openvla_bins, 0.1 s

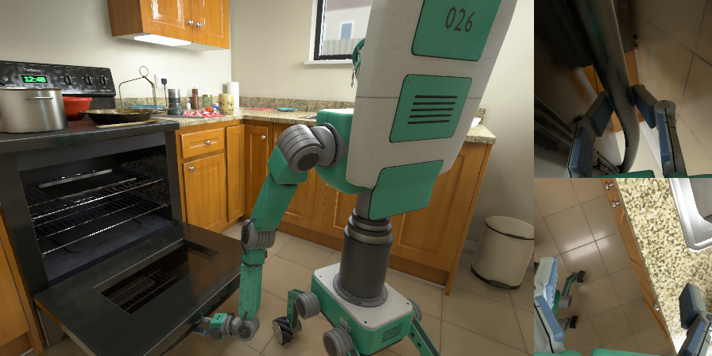R 553 -387 1419, -17 79 59, 91 -12 41, 116. L -275 560 1028, -96 13 27, 19 96 19, 22. Base. Camera 1105, 2 -95 -32

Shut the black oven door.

128 128 128 128 128 128 255 128 112 123 126 129 126 23 128 128 128
